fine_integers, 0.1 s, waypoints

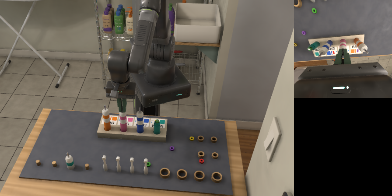R 353 -279 159, 1 -1 -100, -43 -90 0, 5. Base. Camera 1273 -495 1026, -72 25 -65, 33 94 0
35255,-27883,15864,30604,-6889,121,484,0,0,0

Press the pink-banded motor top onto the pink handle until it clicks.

35258,-27896,15368,30670,-6749,-69,0,10,-22,2
